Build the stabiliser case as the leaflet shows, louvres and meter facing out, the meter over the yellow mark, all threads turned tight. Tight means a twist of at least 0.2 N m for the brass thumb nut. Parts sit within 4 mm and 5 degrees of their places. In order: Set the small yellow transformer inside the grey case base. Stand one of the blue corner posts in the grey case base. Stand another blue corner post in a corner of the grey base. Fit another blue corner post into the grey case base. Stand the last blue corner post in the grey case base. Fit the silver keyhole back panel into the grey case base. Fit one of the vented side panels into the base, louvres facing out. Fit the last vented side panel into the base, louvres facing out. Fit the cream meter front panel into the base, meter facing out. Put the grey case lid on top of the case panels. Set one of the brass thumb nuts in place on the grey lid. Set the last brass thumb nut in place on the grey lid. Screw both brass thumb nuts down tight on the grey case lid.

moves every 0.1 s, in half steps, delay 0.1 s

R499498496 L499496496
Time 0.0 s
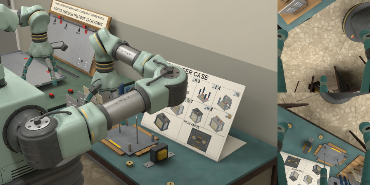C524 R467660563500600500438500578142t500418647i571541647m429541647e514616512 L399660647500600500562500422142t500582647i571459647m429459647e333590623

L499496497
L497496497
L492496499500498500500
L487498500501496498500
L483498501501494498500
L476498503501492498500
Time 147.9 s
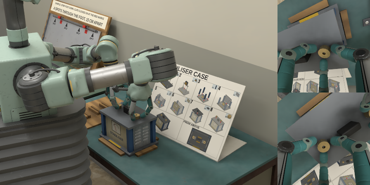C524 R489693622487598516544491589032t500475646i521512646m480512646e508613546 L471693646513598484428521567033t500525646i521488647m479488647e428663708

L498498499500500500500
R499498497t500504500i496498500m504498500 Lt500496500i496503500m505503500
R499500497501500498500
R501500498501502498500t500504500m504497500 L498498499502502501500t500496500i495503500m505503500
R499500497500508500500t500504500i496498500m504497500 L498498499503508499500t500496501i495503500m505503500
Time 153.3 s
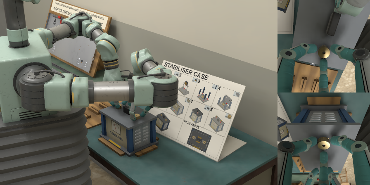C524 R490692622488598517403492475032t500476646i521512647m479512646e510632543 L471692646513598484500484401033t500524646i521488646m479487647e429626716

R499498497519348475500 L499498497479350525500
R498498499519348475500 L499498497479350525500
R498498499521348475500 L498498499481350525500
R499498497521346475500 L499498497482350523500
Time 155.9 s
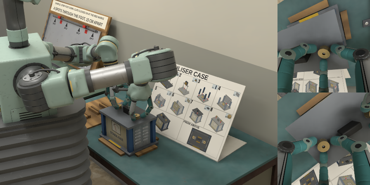C524 R490693622487598516543491590032t500476646i521512647m479512646e508613546 L471693646513598484428520566033t500524646i521488646m479487647e428661709

R499500497500506500500t500504500m504498500 L498498499501506498500t500496500i497502500m504503500
R499498497499518504500t500506500i495497500m505497500 L499498497503518497500t500496500i496502500m505503500
R499498497495556509500t500501500i499500500m505497500 L499498497507556492500t500496500i496502500m505503500
R499498497488598517500t500502499i496498498m502499499 L499498497513596485500t500501500m501500499
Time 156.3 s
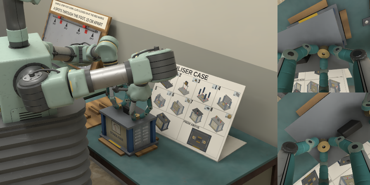C524 R490693622487598517548491587023t500481647i517509648m483510647e508614546 L471693646513598484432521570023t500519647i517490646m483490647e427661709

R499500497484630522500t500505497i492496496m505496497 L499498497517628480500t500499499i499501499m503501498
R496500499481644525500t500509496i489494494m507493495 L499498497520642477500t500495497i495504497m508503496
R497500497481650525500t500507497i491496496m505493497 L496498499521648475500t500492497i494506496m510504496
R496498499481652525500 L496498499521648475500
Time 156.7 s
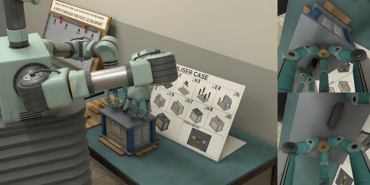C524 R490693622487598517592505538021t500481647i516508646m485510646e509616545 L471693646512598484493517598022t500519646i516490646m484491646e428655712

R497498497481652525500t500507497m505493497 L496498499519650475500
R496498499481652527500t500508496i491496496m506492496 L498498499520650477500t500494498
R496498499481652527500t500509496i490496496m507491496 L498498499520650477500i495505498
R496500499481652527500t500510496i489495495m507491495 L498498499521648475500
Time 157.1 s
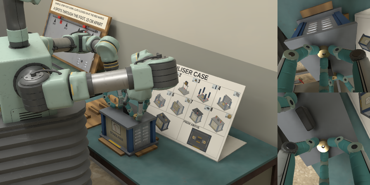C524 R490693622488598517588519456021t500481647i515508646m485510646e509619545 L471693646512598484569503572021t500519646i515491645m484491647e427647714

R496498499481652525500 L498498499519648475500
R496498499481652525500m508491495 L498498499519648475500t500493497i494506498m510505496
R496498499481650525500i491496496 L498498499519650475500t500492496i493506497m511505495
R496498499481650527500 L498498499521650475500t500491496i492506496m512506495
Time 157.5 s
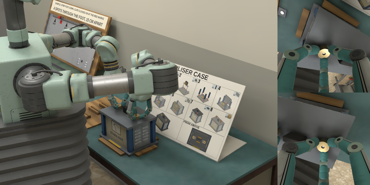C524 R490693622488598517523519404020t500481647i514508646m484509646e510623544 L471693646513598484599487499020t500519647i516491646m484492647e428640716

R496498501481650527500 L498498499521650475500
R496500501481652527500 L499500497521648475500
R497500501481652525500 L499500497521648475500t500491496
R497500501481652525500 L499500497519650475500
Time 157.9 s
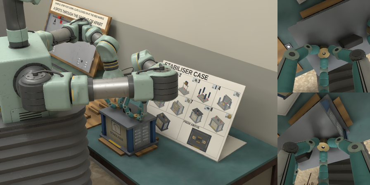C524 R490693622487598516443506418020t500482647i515509645m484509646e510628543 L471693646513598484563480425020t500518646i516491646m485492646e428633716

R497500501481652525500 L498500499520650477500
R498500499481652525500 L500500500520650477500i491507495m510505495
R498500499481652525500 L501500498521650475500
R498500499481652525500t500508496i490494496m511492494 L501500498519650475500
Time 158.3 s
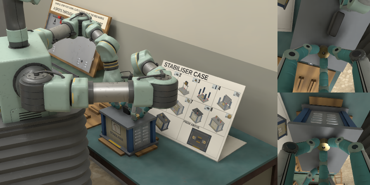C524 R490693622488598516401490488020t500482646i515509646m483509647e510633543 L471693646512598484485486402020t500518646i517491646m486492646e429627716

R497500501481652525500 L499500497519650475500
R497500501481650527500 L499502497521650475500
R498500499483650526500 L499502497521650475500
R498500499483652526500 L499502497521650475500i491505496m509507496
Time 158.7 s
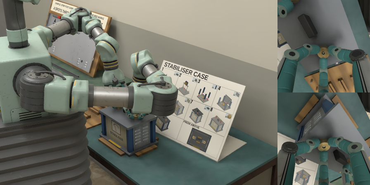C524 R490693622488598516428480566020t500482645i516509647m484509646e509639543 L471693646513598484417502444019t500518646i516492645m486491646e429621715

R496500499481652525500 L499502497520650477500
R498500499481644525500 L499502497520642479500e510462489
R498500499487604519500t500507498i488494494m509492495 L499502497514604483500
R498500499494560511500 Lm511507494
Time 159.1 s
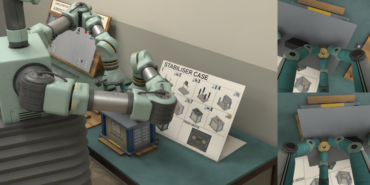C524 R490693622488598516501484599020t500483645i516509647m485509646e508646544 L471693646513598484404516522018t500517645i514491645m484491647e430615714

hold
R498500499499508502500
hold
hold
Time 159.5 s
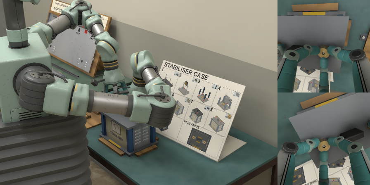C524 R490693622488598517519486597020t500482646i516509647m485509646e507649544 L471693646513598483409518538018t500517645i514491645m484492647e430612713

R498496499t500504498i493497497m504497498 L499498497t500497499i497503499m506504497
R498494499503492499500t500501500i500500501m501500500 L499494497499492502500t500499500i499500500m500500501
R498492499507454492500t500498500i501501500m499501500 L499494497495454509500t500502500i501499500m499499500
R498492499511408485500t500497500i502501500m498501500 L499494497489408515500t500503500i502499500m498499500
R498494499516372478500t500496500i503502499m497502500 L499496497485372520500t500504500i504498500m497498499
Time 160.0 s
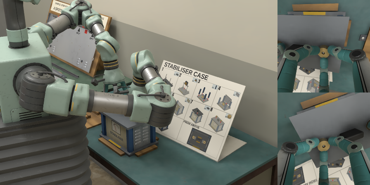C524 R490693622488598517514485598023t500481647i517509648m484509646e508648544 L471692646512598483407517533020t500518646i515491645m483491648e430612713

R498494499519354475500i504502500m497502500 L499496497482356523500
R497496497521350475500i504502500 L497496497482352523500i502499500m497498500
R497496497521348475500t500499500i503502500 L499496497480350523500t500501500i502499501m497498500
R499498497519348475500t500499500i501501499m499501500 L499498497480350523500t500502501i502499501m498499500
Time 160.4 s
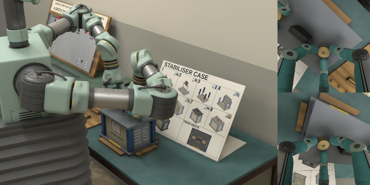C524 R490692622488598517443479579030t500477647i521511648m480511646e509641543 L471692646512598484408505461028t500522646i518489645m480489647e430618715

R499498497519348475500 L499498497480350523500i503499501
R499498497519348473500m499501500 L499498497479350525500e499532502
R499496497521348473500 L499498497479350525500t500501500
R499498497521348473500 L499498497479350525500
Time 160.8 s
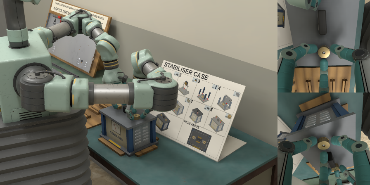C524 R490692622487598516401486508033t500476647i522512647m480512646e510634543 L471692646513598484467489406032t500524647i520488646m478488647e429624716

R499498497519348475500 L497498497481350525500m501500500
R499498497519348475500 L497498497481350525500
R498496499519346475500 L498498499482350523500
R498496499521346473500 L498498499482350523500
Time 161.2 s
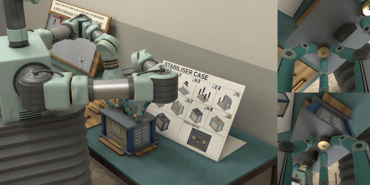C524 R490692622487598517428502431033t500476647i522512647m479512646e510629543 L471692646512598483548480415032t500524647i521488646m479488647e428629716

R499498497521348473500 L499498497482350523500
R497498497521348473500 L499498497479350525500
R499498497519348475500 L499498497480350523500
R499496497519348473500 L499498497479350525500
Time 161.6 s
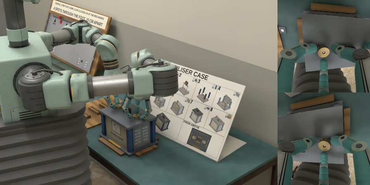C524 R490692622487598517505518402033t500476647i522512647m479512646e510624544 L471692646513598484597484480032t500524647i521488646m479488647e428636716

R498498499519348473500 L499496497481350525500
R499498497519348473500 L499496497479350525500
R499498497519346475500 L499498497482350523500
R499496497519346475500 L499498497482350523500
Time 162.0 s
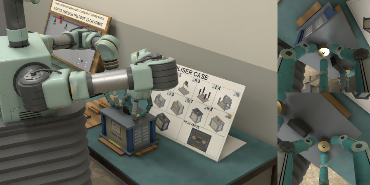C524 R490692622488598517578520441033t500476647i522512647m479512646e509619545 L471692646512598483580500559032t500524647i521488646m479488647e428644715

R499496497519348475500 L499498497481350525500
R499498497521348475500 L499498497479350525500
R499498497521348475500 L499498497479350525500
R499502497521348475500 L497502497480350523500
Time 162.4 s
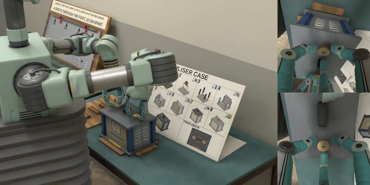C524 R490692622488598517597509521033t500476647i522512647m479512646e509616545 L471692646512598484510515598032t500524647i521488646m479488647e428651713

R499504497519354475500 L499504497482358523500
R499504497514394482500 L499504497486396517500
R497502497508440488500 L499500497492440510500
R498498499504476495500
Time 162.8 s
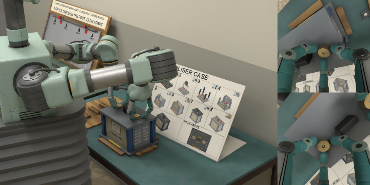C524 R490693622487598517553493584033t500476647i522512647m479512646e508614546 L471693646512598483437521575032t500524647i521488646m479488647e427659710

hold
hold
hold
hold
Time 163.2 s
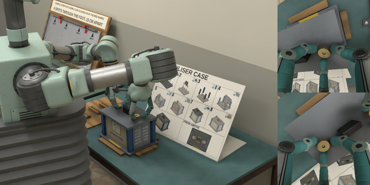C524 R490693622487598517544490589033t500476647i521512646m479512646e508613546 L471693646512598484429520567032t500524647i521488646m479488647e427660710

hold
hold
R496498499 L499498497
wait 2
Ri500500501
hold
Ri501500501
hold
R499500497t500505500i495497500m503498501 Lt500495500i496502500m505503499
R499502497498500499500 L499498497501500498500
R499502497497502501500t500505500i495497499m504498500 L498500499501502498500t500495500i496502500m505503500
R499502497497508501500t500501500i495497499m505497500 L498500499501508496500t500495500i496502500m504502500
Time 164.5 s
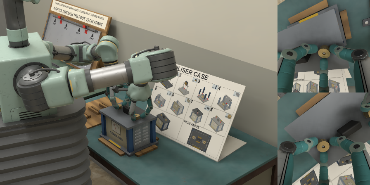C524 R490693622487598517544490589027t500479647i518511647m481511647e508613546 L471693646513598484429520567026t500521647i519489646m482490646e427660710

R499502497494536506500t500499500i499499500m504497500 L498500499504536493500t500500499i496502500m500499500
R498500499489578513500t500502499i497498499m501498499 L499498497511576487500t500501500i498501500m499500500
R497502497485616520500t500507497i493496496m504496497 L501498498516614482500t500496498i497503498m506503497
R497500497482640523500t500510496i489494494m507493495 L501498498520636479500t500492498i493505496m511506496
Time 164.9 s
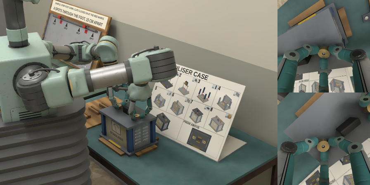C524 R490693622488598516558494581023t500479647i516509647m485511647e508614547 L471693646513598483441521578023t500520646i516490647m483490647e427659710

R497500497481650525500t500510496m508491496 L499498497520646477500t500493498i495505497m509505497
R497500497481650525500i490495495m507491496 L499498497521648475500t500493497i493506496m508505496
R497498497481652525500m506491496 L499498497521650475500t500493497
R494498498481650525500t500510496 L499498497521650475500i494505497
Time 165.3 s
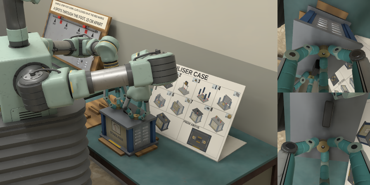C524 R490693622488598516598510517020t500481646i515508646m486511645e509617546 L471693646513598484515514598021t500519647i515490646m484491647e427651713

R494498498481652525500 L498498499521650475500
R494498498481652525500 L498498499521648475500t500492497i493505497m509505496
R496500499481652525500m506489496 L498498499521648475500t500491496i492506496m510505495
R496498499481652527500 L501498498521648475500t500490496i491507496m511506495
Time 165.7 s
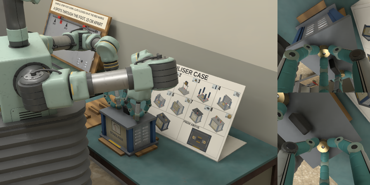C524 R490693622488598516576520438020t500481647i514508646m485511645e509620545 L471693646513598484583498555020t500519647i515490646m484492646e428643715

R496498499481650527500 L501498498521650475500i492507496
R496498499481650525500 L501498498521650475500
R496498501481650525500 L499498497521650475500i491508495
R496498501481652525500 L499500497521650475500
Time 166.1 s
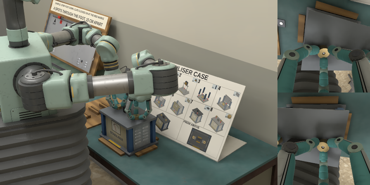C524 R490693622487598516502516401020t500481647i514508645m483509646e510624544 L471693646513598484596484476020t500518647i515490646m485491646e428636716

R496498501481652525500 L499500497521650475500
R496500501481652525500m510493495 L501500498520650477500
R496500501481652525500 L501500498520648477500
R497500501481652525500 L501500498520648477500
